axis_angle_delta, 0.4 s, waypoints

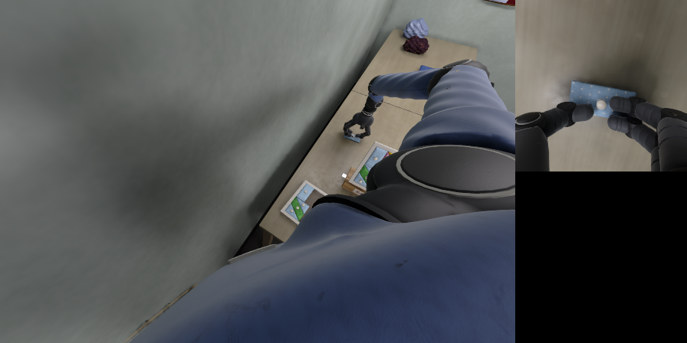R 539 -989 13, 0 1 -100, 82 58 0, 20, tips 0 -22 159, 15 21 160, -15 20 160. Base. Head -30 58. Camera 115 -47 928, 46 -26 -85, -50 -87 0

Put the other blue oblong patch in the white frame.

position: 0.0 0.0 -0.1; rotation: -0.57 -0.72 0.39 0.1; gripper: 1.0; thumb: 0.0 0.5 0.0; index: 0.0 -0.5 0.0; middle: 0.0 -0.4 0.0
base: 0.0 0.0 0.0
